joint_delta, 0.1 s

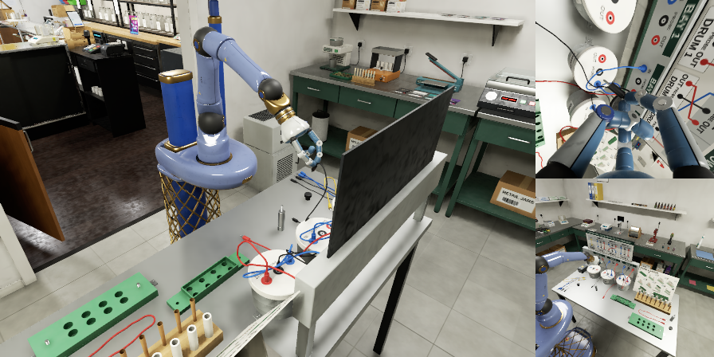R joints 50 12 44 106 2 23 0, 620 -69 319, 68 4 -73, 72 -22 66, 14, tips 0 28 103, 7 5 144, -7 4 144. Torso joints 580. Base. Camera 1103 -832 794, -56 65 -51, 75 66 2

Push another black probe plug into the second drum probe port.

R480588476514454358451486t500500500i492499496m508500496 B500500500
